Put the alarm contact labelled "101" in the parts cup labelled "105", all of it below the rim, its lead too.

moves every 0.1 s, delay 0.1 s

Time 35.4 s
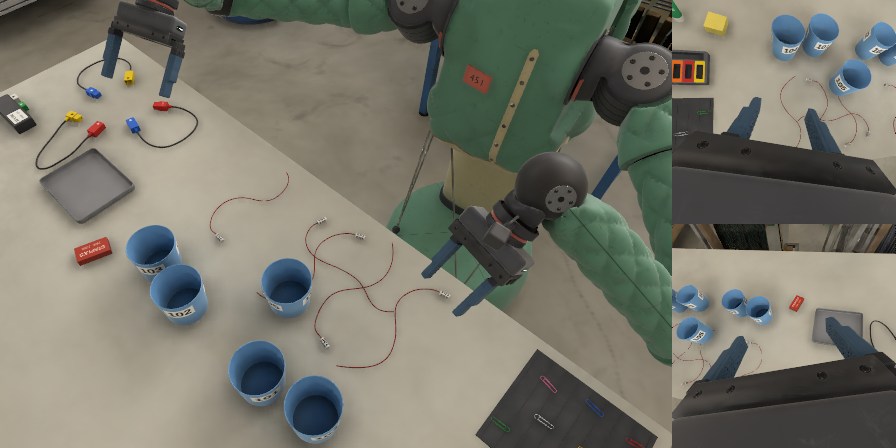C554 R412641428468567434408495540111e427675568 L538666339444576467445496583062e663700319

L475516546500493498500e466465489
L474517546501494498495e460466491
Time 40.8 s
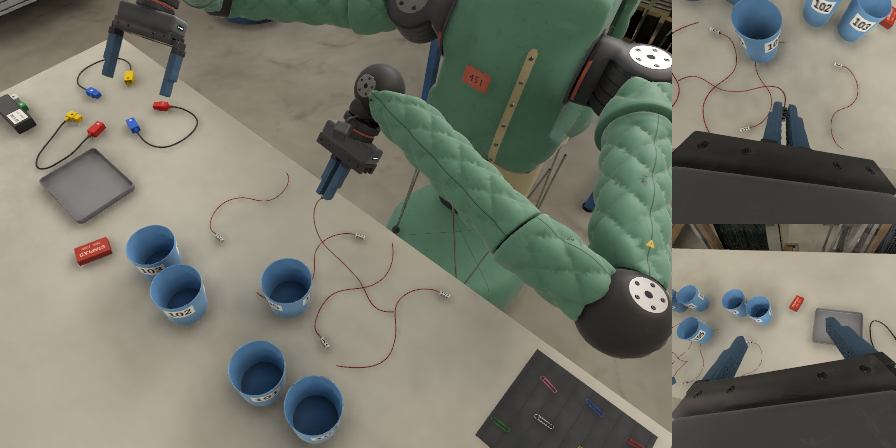C554 R413641428468567434408495540111e427675567 L495678397455579458431499572008e598649323

L509445488499500500500
L510445489
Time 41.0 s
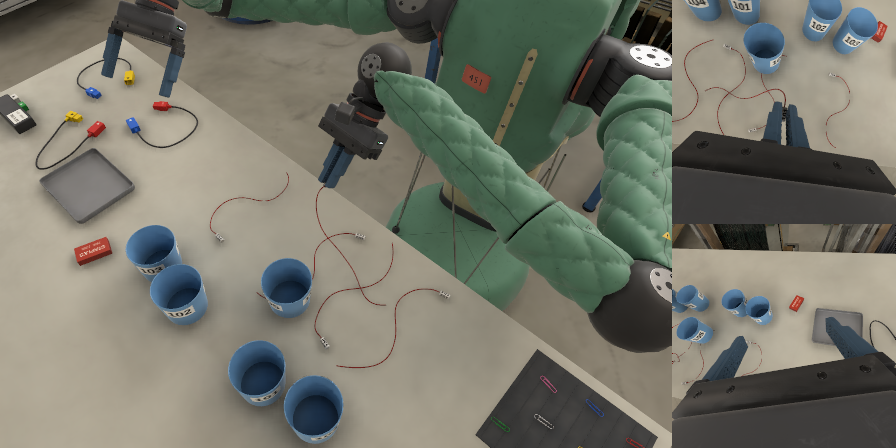C554 R412641428468567434408495540111e427675568 L497667394455578457431500572008e600643322

L510446488e513472500
L509447487e519460501
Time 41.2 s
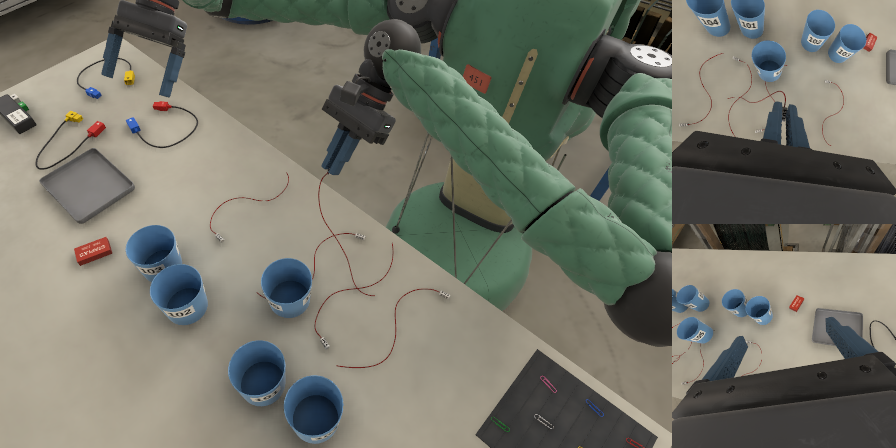C554 R413641428468567434408495540111e427675568 L499655392455578457431500572008e603637322

L508445487499500501500e525447504
L508446488e528442508
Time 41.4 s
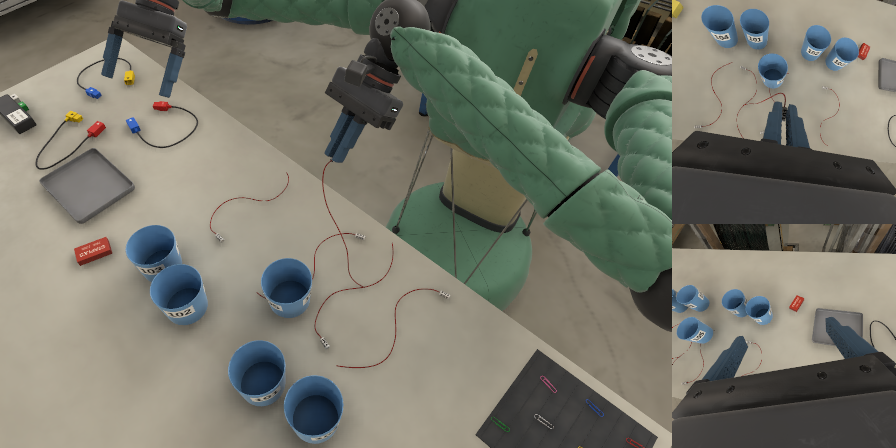C554 R412641428468567434408495540111e427675568 L500647390455578457431500572008e607628322

L505445485e524454508
L500448482e514473506
